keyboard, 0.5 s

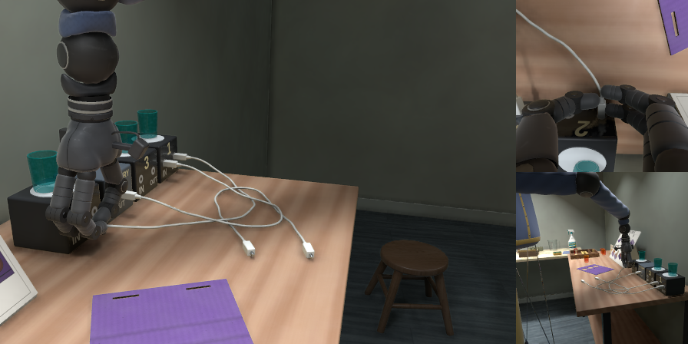R -244 326 687, -6 100 3, -28 1 -96, 4, tips 0 -15 159, 15 7 159, -15 15 160. Camera 365, 1 31 95, 100 -2 0

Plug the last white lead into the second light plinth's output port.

> z13 thumb 0 -4 1 index 0 6 2 middle 0 4 1
